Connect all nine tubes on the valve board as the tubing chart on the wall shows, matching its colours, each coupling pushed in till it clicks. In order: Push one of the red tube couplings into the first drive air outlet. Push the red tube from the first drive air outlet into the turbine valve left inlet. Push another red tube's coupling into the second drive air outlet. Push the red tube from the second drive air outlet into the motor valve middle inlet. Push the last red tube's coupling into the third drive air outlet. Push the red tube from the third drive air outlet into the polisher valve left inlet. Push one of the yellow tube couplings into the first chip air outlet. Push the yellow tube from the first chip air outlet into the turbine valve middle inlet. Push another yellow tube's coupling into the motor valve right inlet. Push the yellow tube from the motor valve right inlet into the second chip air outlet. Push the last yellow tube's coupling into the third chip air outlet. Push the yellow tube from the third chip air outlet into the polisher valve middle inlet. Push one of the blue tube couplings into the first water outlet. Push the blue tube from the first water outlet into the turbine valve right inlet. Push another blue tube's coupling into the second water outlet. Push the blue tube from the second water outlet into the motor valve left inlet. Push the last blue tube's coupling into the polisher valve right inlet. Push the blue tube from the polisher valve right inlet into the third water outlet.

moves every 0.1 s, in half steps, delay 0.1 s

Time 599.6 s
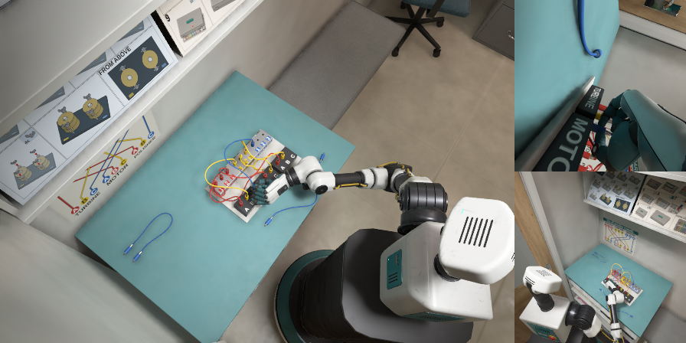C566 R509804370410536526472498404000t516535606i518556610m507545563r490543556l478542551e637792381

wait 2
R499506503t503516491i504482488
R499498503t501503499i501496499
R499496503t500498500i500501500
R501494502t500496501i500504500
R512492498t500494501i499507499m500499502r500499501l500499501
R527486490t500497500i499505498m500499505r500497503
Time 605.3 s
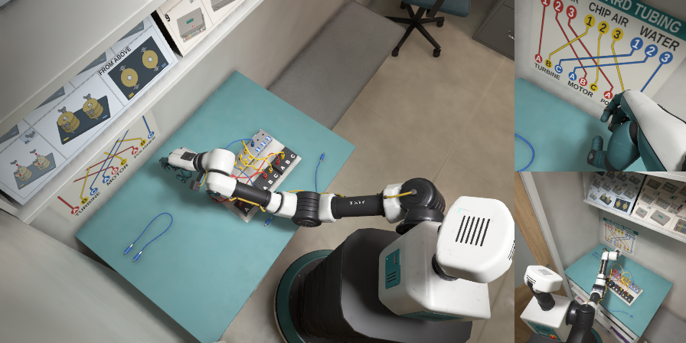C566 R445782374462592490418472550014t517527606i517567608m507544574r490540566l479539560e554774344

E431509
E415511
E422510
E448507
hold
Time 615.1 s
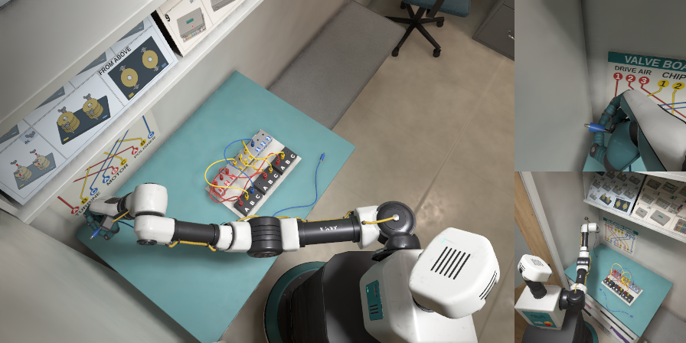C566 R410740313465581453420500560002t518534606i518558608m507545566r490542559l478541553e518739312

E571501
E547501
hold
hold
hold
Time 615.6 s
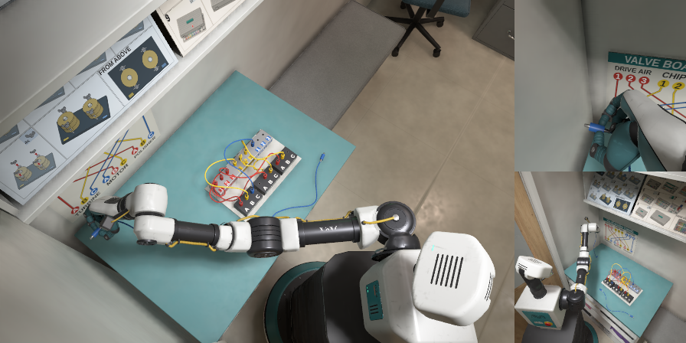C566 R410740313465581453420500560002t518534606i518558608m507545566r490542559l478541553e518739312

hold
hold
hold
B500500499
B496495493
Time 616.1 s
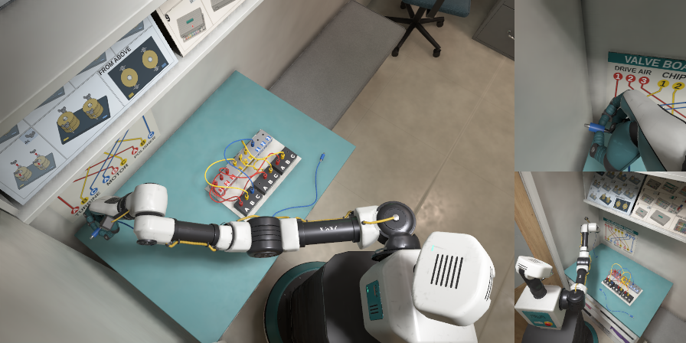C566 R410740313465581453420500560002t518534606i518558608m507545566r490542559l478541553e518739312

B490486481
B484477470
B479472462
B477470458
B478471460
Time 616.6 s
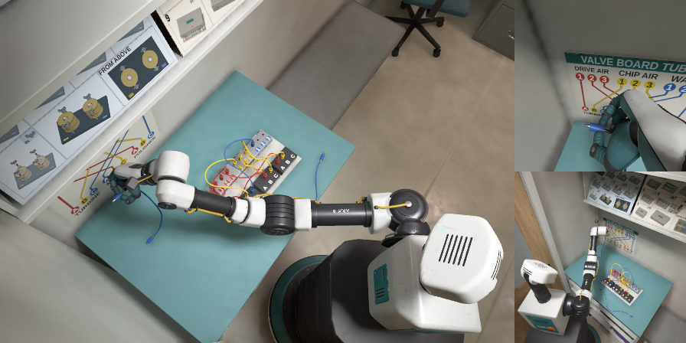C566 R422740343460581457426500568002t518534606i518558608m507545566r490542559l478541553e528739328

B482476467
Ri501496498m500499501 B488484477
B495493490
hold
hold
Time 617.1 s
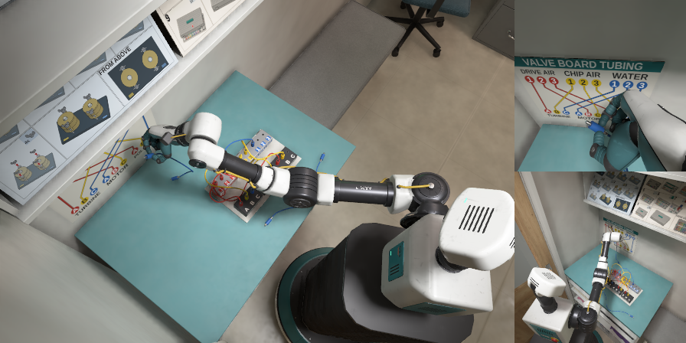C566 R437740368457581460432500574001t518534606i519557608m507544567r490542559l478541553e542738346

hold
hold
hold
hold
hold
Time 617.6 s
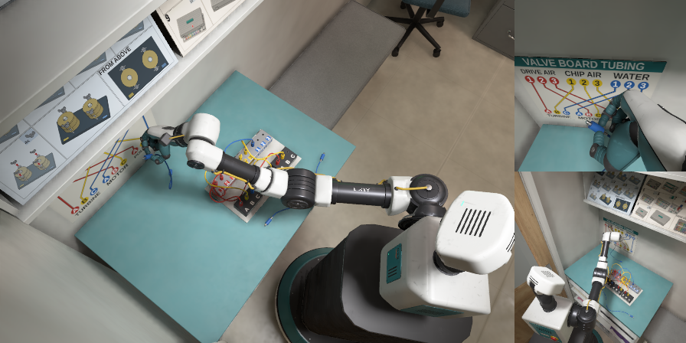C566 R436740368457581460432500574001t518534606i519557608m507544567r490542559l478541553e542739347

hold
hold
hold
hold
hold
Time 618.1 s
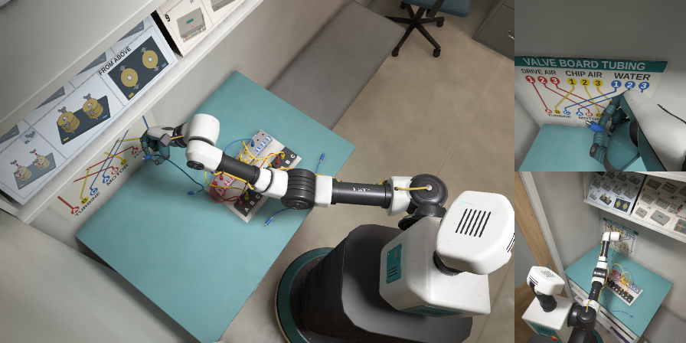C566 R436740368457581460432500574001t518534606i519557608m507544567r490542559l478541553e542739346

hold
hold
hold
hold
hold
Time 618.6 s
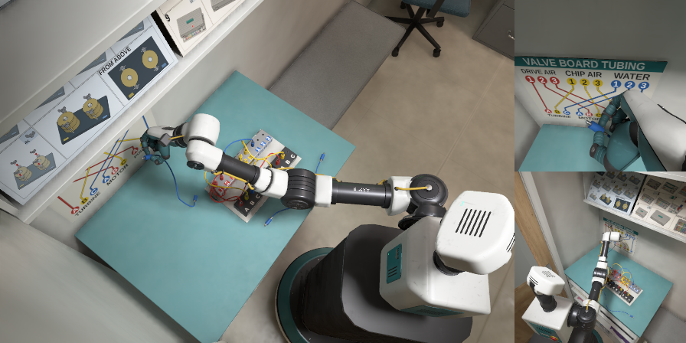C566 R436740368457581460432500574001t518534606i519557608m507544567r490542559l478541553e542739346

hold
hold
hold
hold
hold
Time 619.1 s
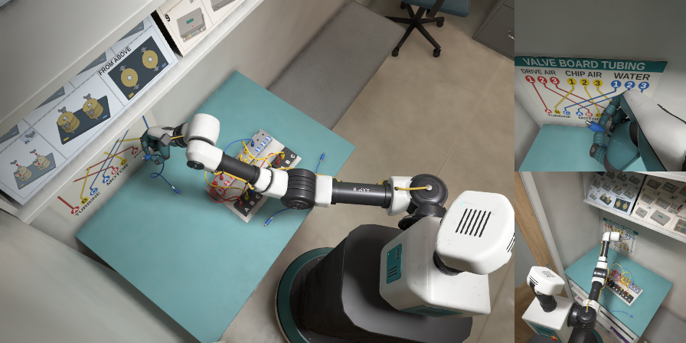C566 R436740368457581460432500574001t518534606i519557608m507544567r490542559l478541553e542739346

hold
hold
hold
hold
hold
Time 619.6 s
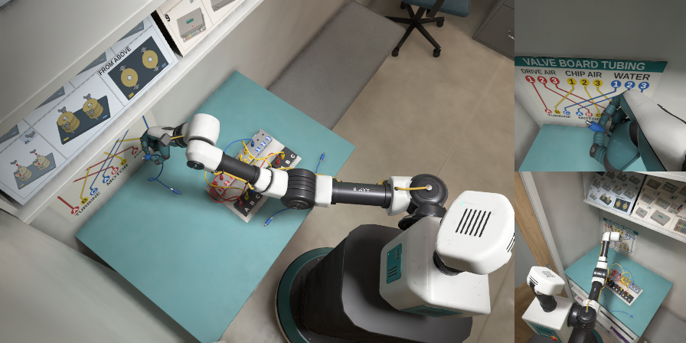C566 R436740368457581460432500574001t518534606i519557608m507544567r490542559l478541553e542739346

hold
hold
hold
hold
hold
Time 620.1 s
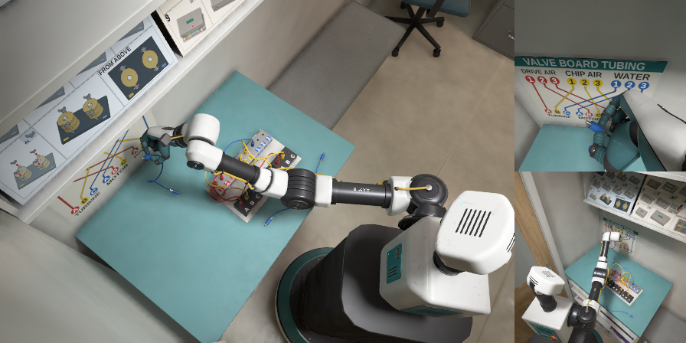C566 R436740368457581460432500574001t518534606i519557608m507544567r490542559l478541553e542739346

hold
hold
hold
hold
hold
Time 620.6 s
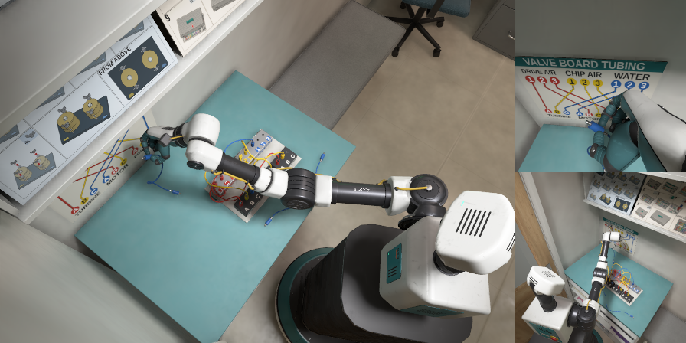C566 R436740368457581460432500574001t518534606i519557608m507544567r490542559l478541553e542739346

hold
hold
hold
hold
hold
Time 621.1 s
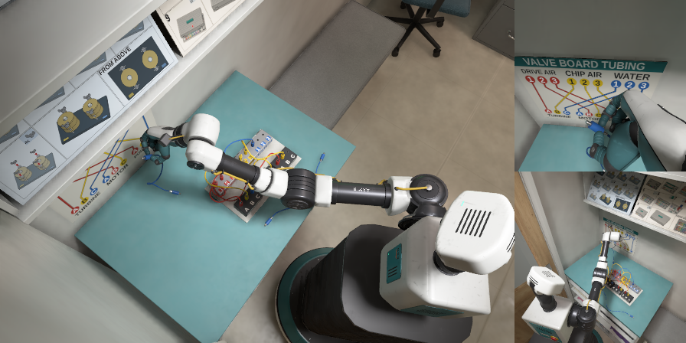C566 R436740368457581460432500574001t518534606i519557608m507544567r490542559l478541553e542739346

hold
R506496513513512498500
R508498531526524495500
R511494543540532495500
R513490549553530496500t501503499
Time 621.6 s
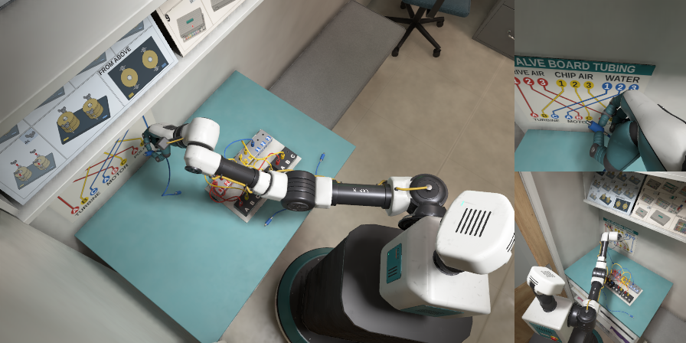C566 R436740373455585474440493580001t518534606i519557608m507544567r490542559l478541553e542739345

R514492546563518494500t501504499i501495498m500501499
R511498543566506490500t501505498m500501498r500501498l500500499
R510506541565492486500i501495497m500500497
R511516538563484480500t501506497i501494497m500500497l500501498
R515526541561476476500r499501498
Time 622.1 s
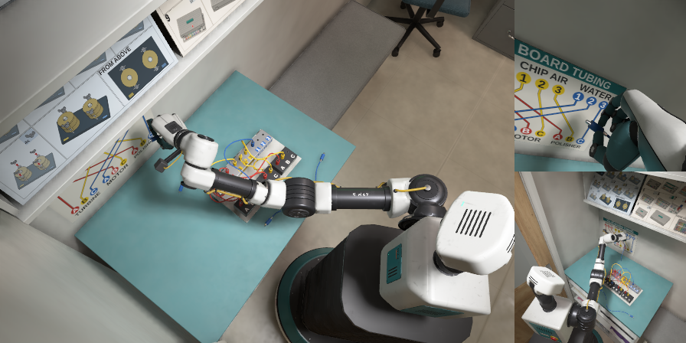C566 R439741386461589524443456570002t518534607i519557608m507544565r490542557l478541552e542743342

R521534543557470474500t500507497m500501499
R535546549551466471500
R545556554547464469500
R558568560544458469500
R567574561540454469500
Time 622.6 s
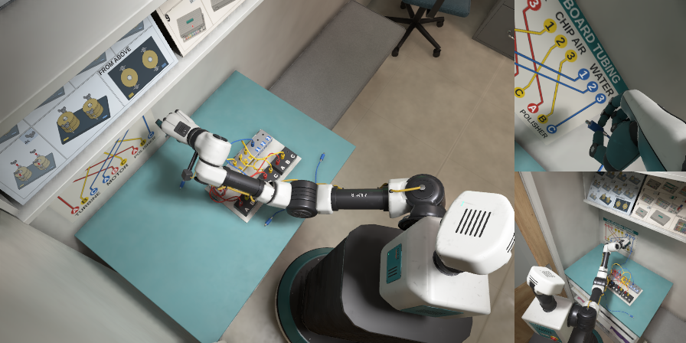C566 R447752400470579553418450528002t518534607i519557608m507545563r489543556l478542551e548759346

R573572564535450470500
R575564566531446470500
R572548565525444472500
R569536565520440472500
R567524561514438474500
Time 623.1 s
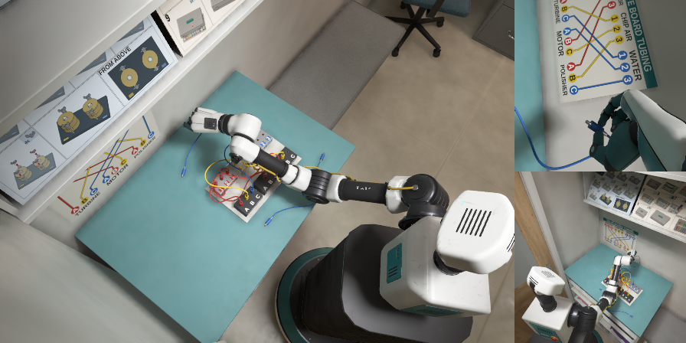C566 R464768417463572559407471476002t518534607i519557608m507545563r489543556l478542551e565777364

R570520559512436475500
R576518553508434480500
R582520549507432486500
R588522543506432491500
R591526533503432498500
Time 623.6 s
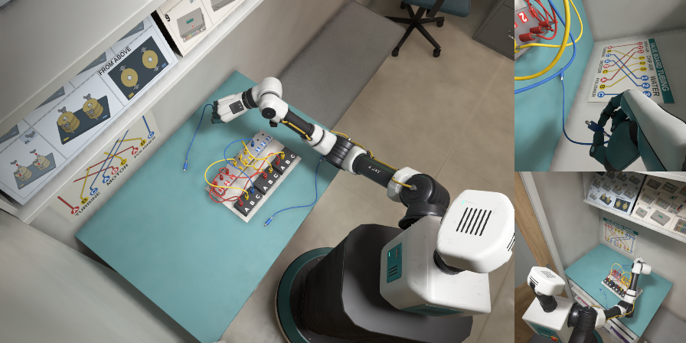C566 R481775430446574541432491427002t518534607i519557608m507545563r489543556l478542551e584773393

R590528517502430503500
R586528503499432510500
R581530485501434516500
R576532474500436522500
R568536465502442525500
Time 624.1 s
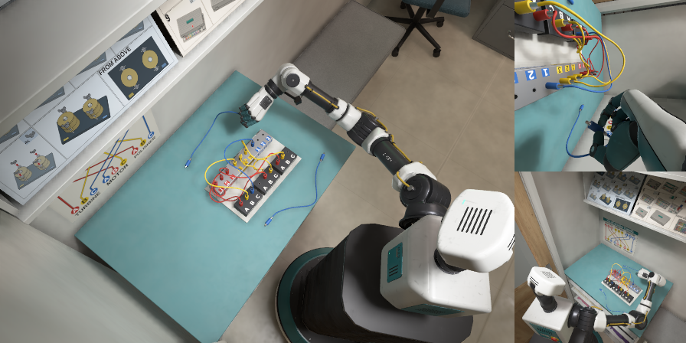C566 R501782430427568507483491402002t518534607i519557608m507545563r489543556l478542551e603762410

R558536464500450526500
R548532468501460523500
R537522473499470520500
R521512484500484512500
Rt501505498i500495497
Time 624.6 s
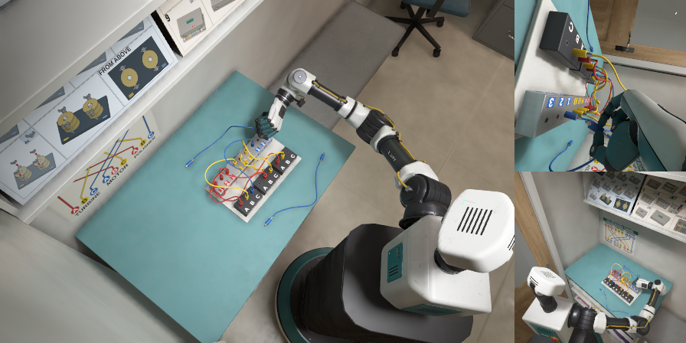C566 R513790422417552479520493402002t518534607i519557608m507545563r489543556l478542551e611761412

R503498498500498500500t501503499i500497498m500500501r500500501
Rm500499502r500499502l501499501
Rm500499503l501499502
Rr500499502
hold
R501500497501500502500
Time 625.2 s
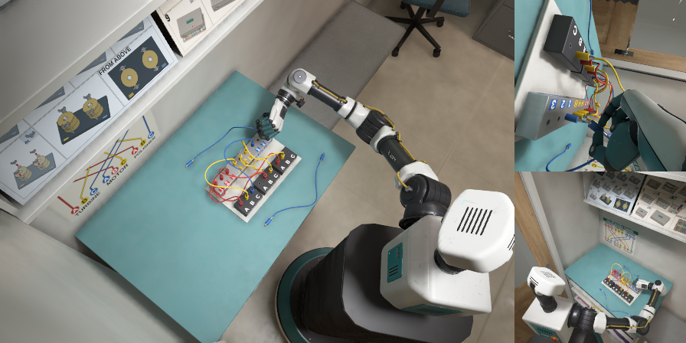C566 R513790421417551478522493403001t519534607i519557608m507544566r490542558l478541553e611762412

R498518497504502514500
R493538497509502525500
R494542499507502522500
R493532500
R493520497
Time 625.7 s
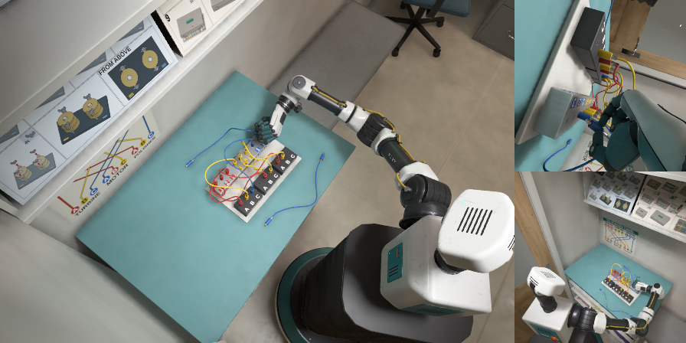C566 R512797422411541481521500402001t519534607i519557608m507544566r490542559l478541553e612764410

R495512496
hold
hold
hold
hold
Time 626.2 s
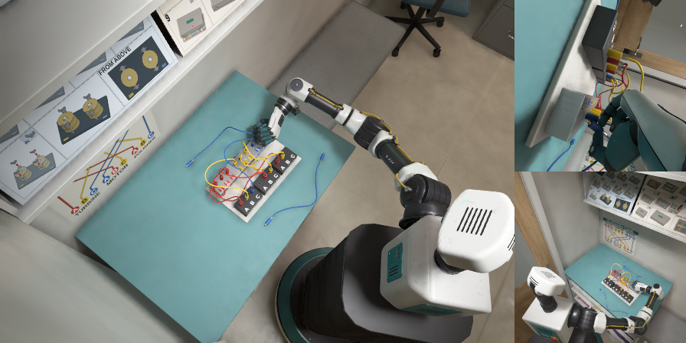C566 R511800422411541481521500402001t519534607i519557608m507544566r490542559l478541553e610766409

hold
hold
R502496499
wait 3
R502498496
R502502496
R502504496
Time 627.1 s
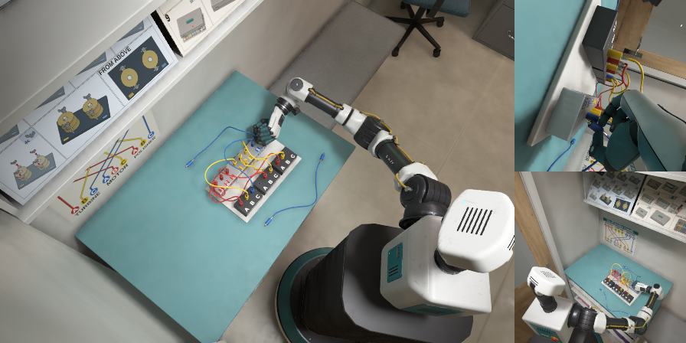C566 R511800422411541481521500402001t519534607i519557608m507544566r490542559l478541553e610766409

R502504496
R505502497t499504498m500500501r500500501l500500501
R509500496
R512498497
R515496497
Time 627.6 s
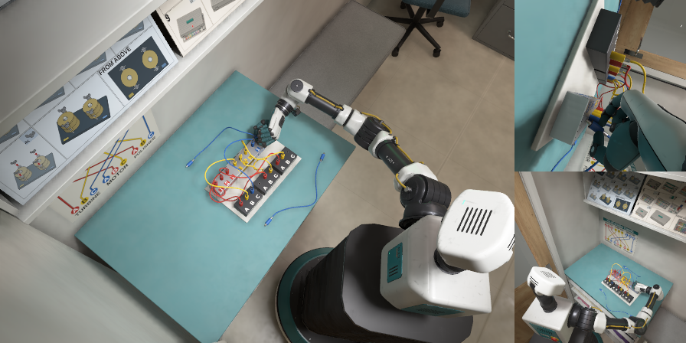C566 R511801422411541481521500402001t518534607i519557608m507544567r490542559l478541554e611767409

R514496500
R513498498t501504498i500496498m500500499r500500499l501500499
Rt501503498
Rt501504498l501500500
Ri501496498
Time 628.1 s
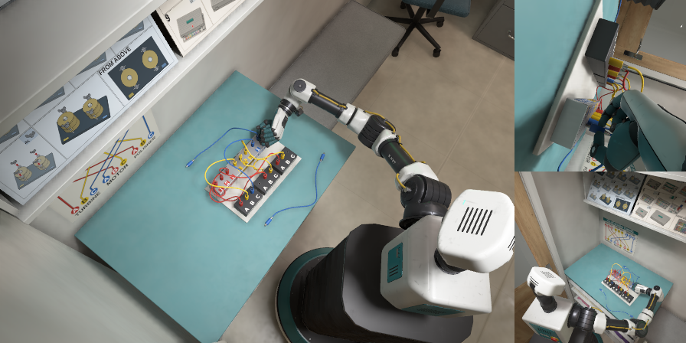C566 R514801422411541481521500402001t517534607i518557608m507544566r490542559l479541553e614766410

Rt501504498
hold
Rt502507497i501494497m500500501r500500501
R502498499t502511494i502490494r501500500
Rt502513493i502488493m500500499r500501499l500500499
R502500499t502515492i502487492m500500497r500501497l500501498
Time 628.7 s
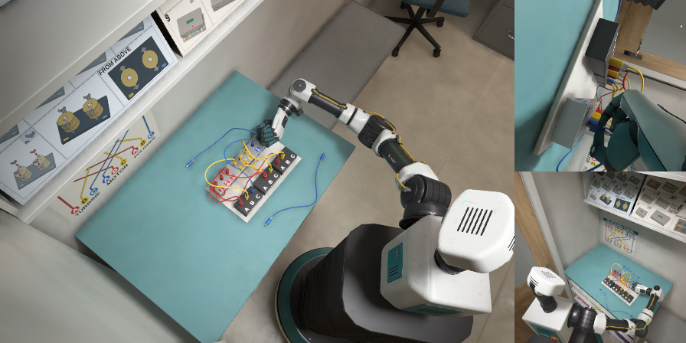C566 R514801422411541481521500402001t518534606i519557608m507544567r490542559l479541554e614766410

R500504500t502517491i502484490
R501510502t503519489i502482488m500501498l500501498
R499514503t504521486i502480485
R499516503t505523484i504478483m500501499
R501518502t506525481i506476481r500500499
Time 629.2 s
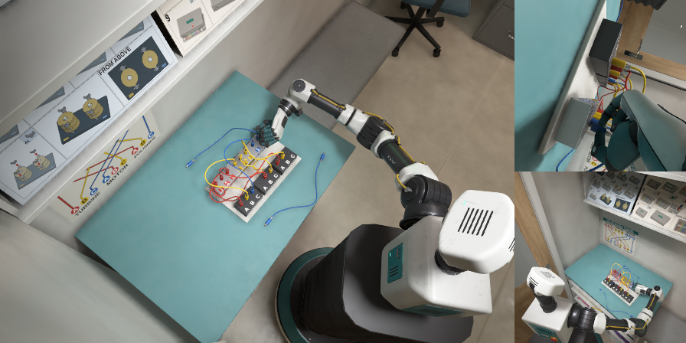C566 R514803422411541480521500402001t516535606i518557608m507545563r490543557l478542551e612766409

R502520503t506525482
R503520505
R503520505t505525482
R502518503
R498510501
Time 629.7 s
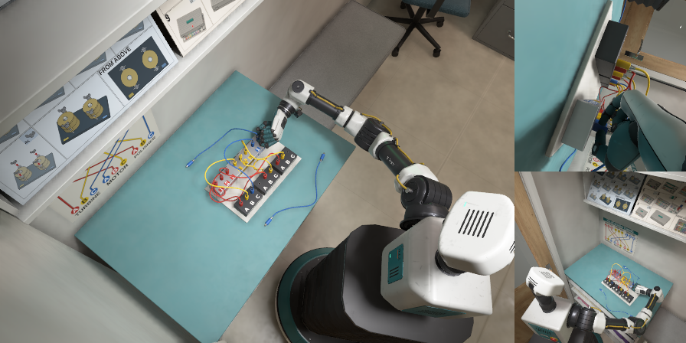C566 R514805422411540480522500402000t516537606i518558609m507545563r490543556l478542551e611768408

hold
hold
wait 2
R500502500t503513493i503486492
R500496500t500501500i500499500
R498494501t500498500i500502500
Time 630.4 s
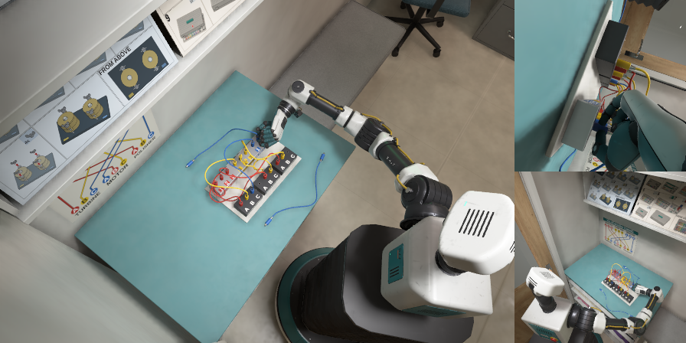C566 R514805422411541480521500402000t516537606i518558609m507545563r490543556l478542551e611768408

R503492501t500495501i500504500
R521486503t500489500i499510499m500499503r500499502l500499501
R549478509t501491500i499509498m500499507r500497503l501497503
R582468515t501495500i499505499m500498507r500498506l500499504
R599460523499500498500m500499507r500499504l500499503
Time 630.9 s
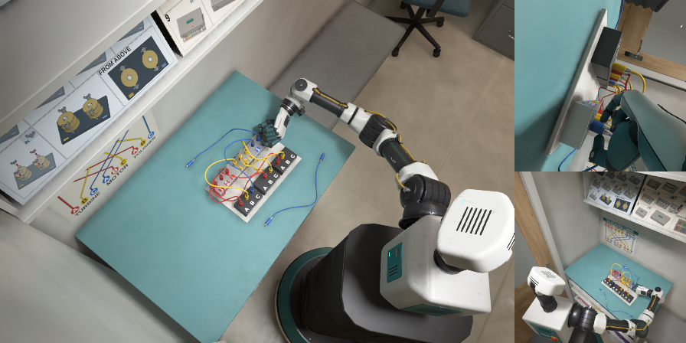C566 R518803424411541481521500402013t516528606i517567608m507544566r490541558l478541552e616764411

R580456545492506491500i500498500m499500505r500500503l500501504
R545456568484514479500r500500502l501499504
R505464576476522468500r500500502l501499504
R477470570474530460500m500500501r500500502
R458472552472536454500r500500502
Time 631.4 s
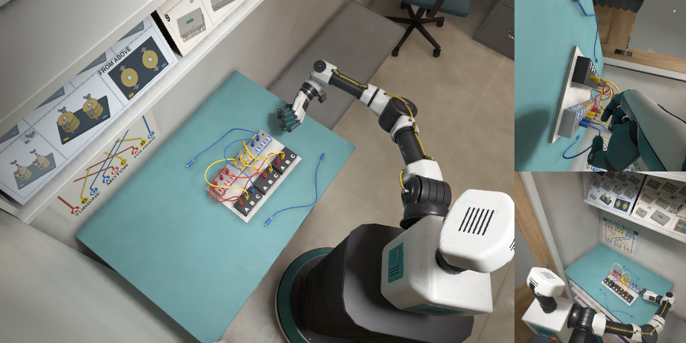C566 R533794437415551484512489401014t517527606i517567608m506544574r490540563l479539558e625751417

R449464539474540450500r500500502
R444458525477544451500
R444454517478548452500
R449454510481548457500
R451456506484548461500
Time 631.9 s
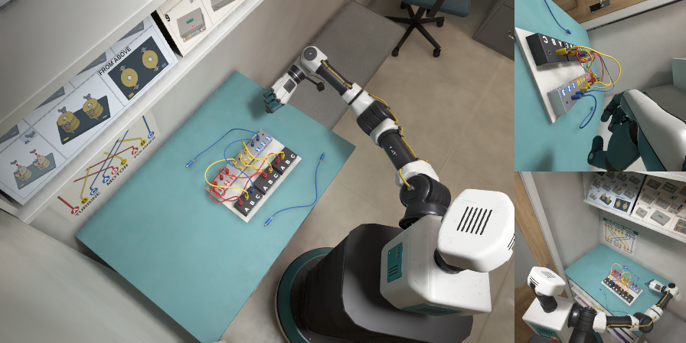C566 R522787448439579495470471409013t517527606i517567608m506543574r490540565l479539559e609753415

R459462503486544468500
R468468499489536476500
R482478498494522487500
hold
hold
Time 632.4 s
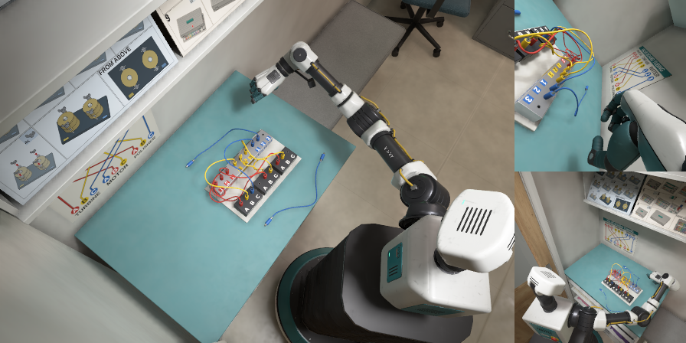C566 R513780450460592501436473428013t517527606i517567608m506543574r490540565l479539559e601754413

hold
hold
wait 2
R504498495
hold
hold
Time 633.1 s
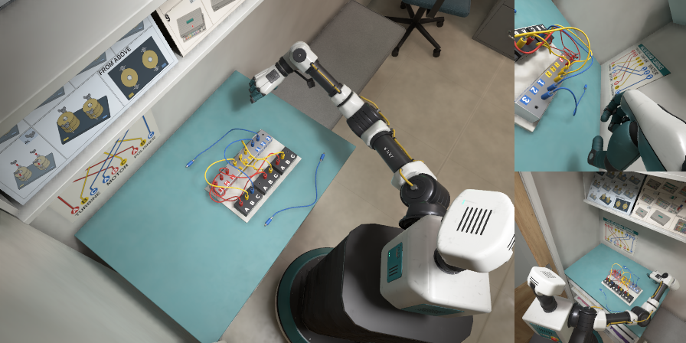C566 R513780450460592502436473428013t517527606i517567608m506543574r490540565l479539559e601754413

hold
E495499
E475498
E447497
E427496
R502496496 E427496
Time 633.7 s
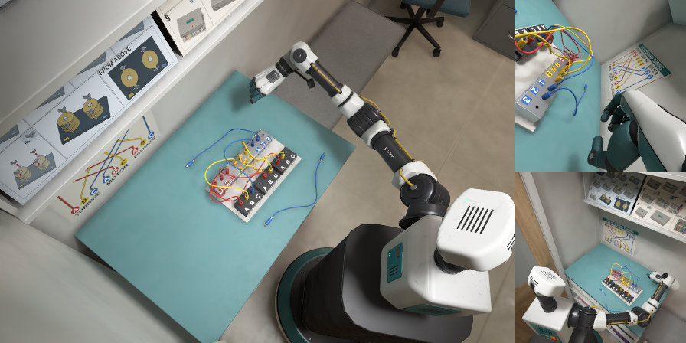C566 R513780450460592502436473428013t517527606i517567608m506543574r490540565l479539559e602754413

E448497
hold
hold
hold
hold
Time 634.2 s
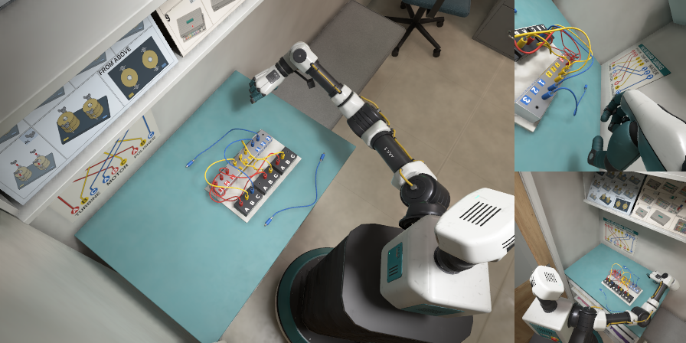C566 R513780450460592502436473428013t517527606i517567608m506543574r490540565l479539559e602754413

hold
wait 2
B503507504
B509520511
B515534518
B519544523
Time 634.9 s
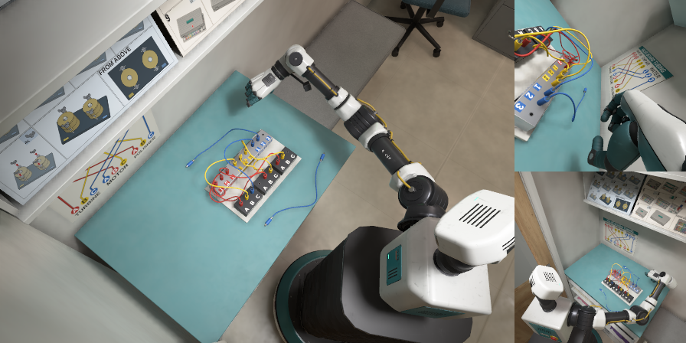C566 R508780443459591500437472427013t517527606i517567608m506543574r490540565l479539559e598754409

B521549525
B521548525
B518541522
B513530517
B507516509
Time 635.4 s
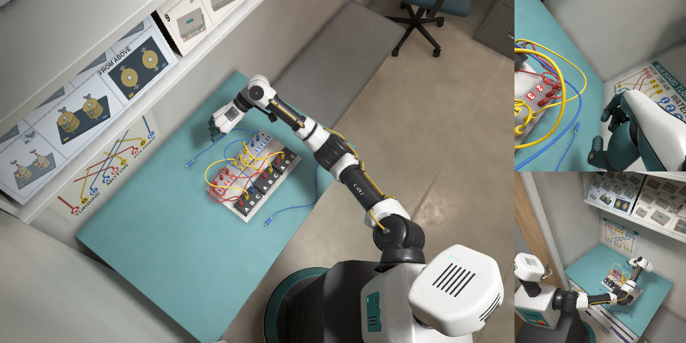C566 R479780408460592498444474422013t517527606i517567608m506543574r490540565l479539559e573754384

hold
hold
hold
hold
R497492486501500499500
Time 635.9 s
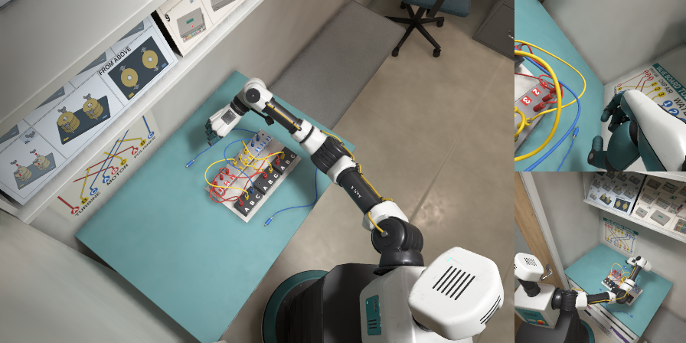C566 R478780407460591497445473421013t517527606i517567608m506543574r490540565l479539559e570754380

hold
R503496497
hold
hold
hold
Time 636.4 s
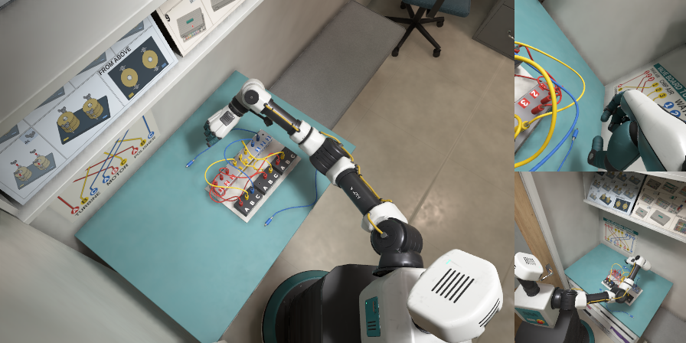C566 R477780406460592497444473421013t517527606i517567608m506543574r490540565l479539559e569754379

R501496496499502499500
R494504497491516492500
R484512499483532486500
R476518502474546481500
R473522505470554480500
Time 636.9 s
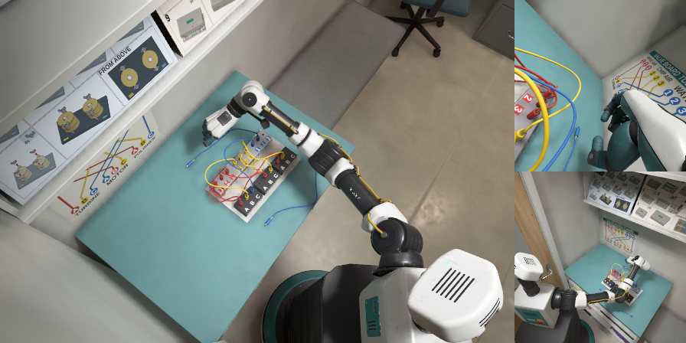C566 R475782406466594495432471432013t517527606i517567608m506543574r490540565l479539559e568755378

R470524505468558479500
R470528505470560480500
R472528504468560481500
R475532504467560483500
R476534502465558484500
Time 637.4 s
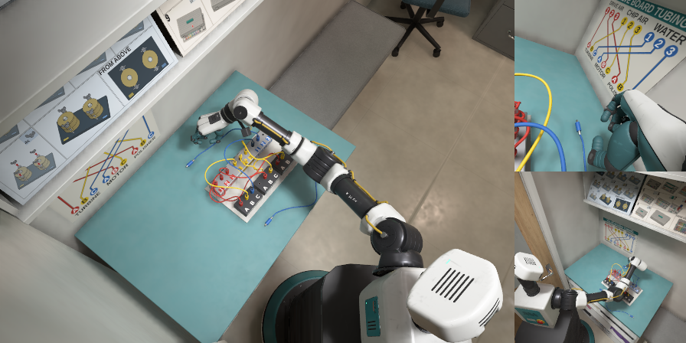C566 R468790407478596481405474482013t517527606i517567608m506543574r490540565l479539559e564759375

R477538501467560486500
R479540499466560487500
R482540499466560490500
R483538501467556491500
R486536498471550493500
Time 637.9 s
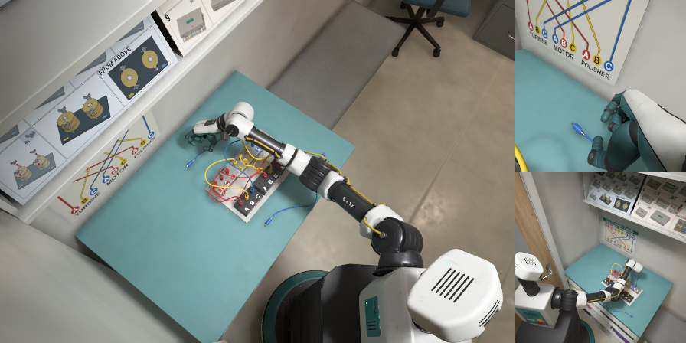C566 R462800408475590464408489537013t517527606i517567608m506543574r490540565l479539559e562766369

R489530498477542495500
R493522496483532495500
R496510496490518499500
hold
hold
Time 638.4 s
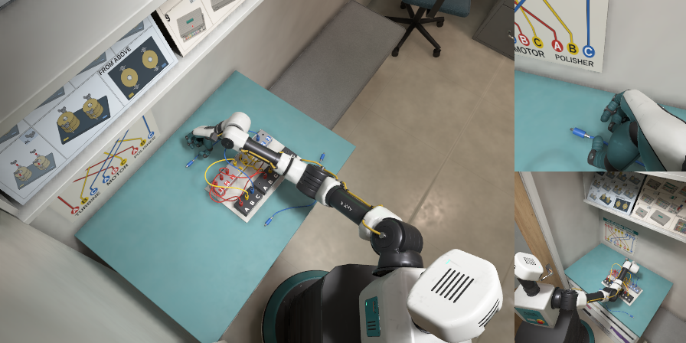C566 R459807407467585458422500562013t517527606i517567608m506543574r490540565l479539559e560770365

hold
R488516478501506499500
R472536460501510499500
R469548457500508500500
R479542472
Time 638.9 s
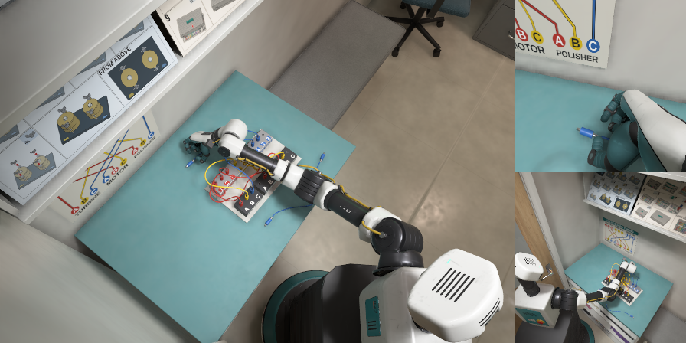C566 R455812403466585460424500565013t517527606i517567608m506543574r490540565l479539559e558773362

R494530486
R500516494
R504508498
R503502497
R503500497
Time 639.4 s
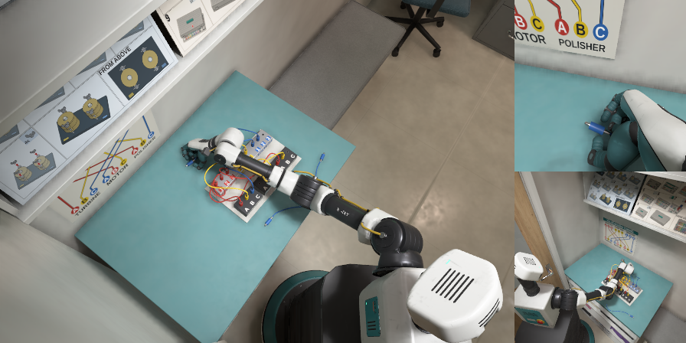C566 R453818401465585460425500566013t517527606i517567608m506543574r490540565l479539559e555774358

hold
Rt500500501
hold
hold
Rt501505500i501495500
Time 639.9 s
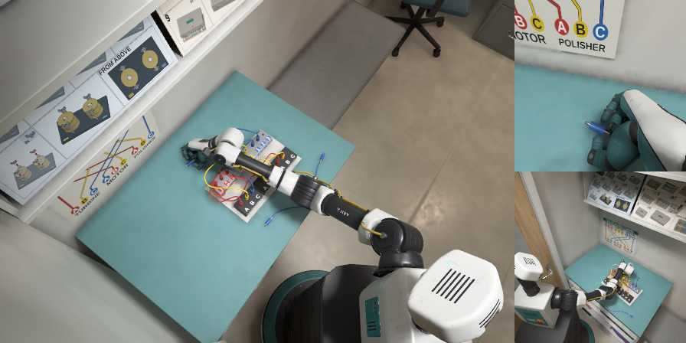C566 R453818401465585460425500566013t517527606i517567608m506543574r490540565l479539559e555774358

Rt500505500
Ri501495500
Ri500495500
Ri500495500
Rt499497500i500495500
